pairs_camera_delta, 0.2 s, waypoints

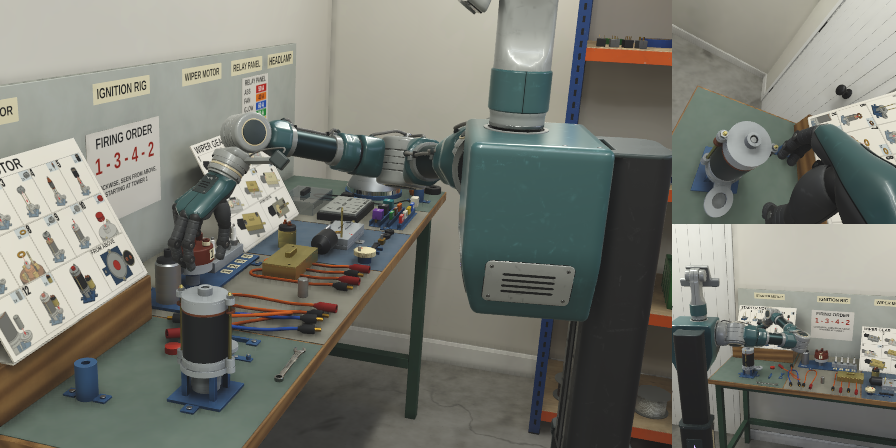R -220 55 1333, -5 95 29, -64 19 -74, 54, tips 15 14 125, 24 82 126, 6 82 125, -10 40 66, -22 39 59. Base. Camera 656, 4 -96 -28

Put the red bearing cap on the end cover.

position x=-26 y=+6 z=+46 rotation rx=+0.8 ry=-1.1 rz=+0.2 grip=-5 thumb thumb_x=+0 thumb_y=+2 thumb_z=+0 index index_x=+0 index_y=-5 index_z=+0 middle middle_x=+0 middle_y=-4 middle_z=+0 ring ring_x=+0 ring_y=+0 ring_z=+0 little little_x=+1 little_y=+1 little_z=-1 | base forward=+0 left=+0 turn_left=+0.0
